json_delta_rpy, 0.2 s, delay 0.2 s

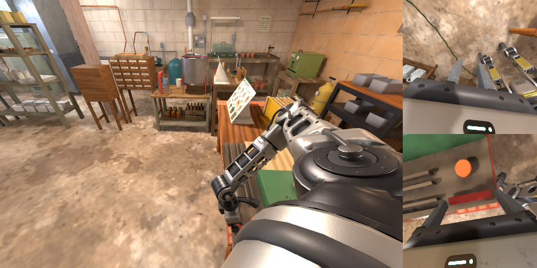R 190 -358 45, -27 -24 -93, -66 75 0, 110. L 410 190 329, 0 0 -100, -63 -77 0, 34. Base. Head -46 36. Camera 101 -63 646, 57 -58 -58, -72 -70 0

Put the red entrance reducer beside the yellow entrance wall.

{"right": {"position": {"x": 0.0, "y": 0.0, "z": -0.3}}}
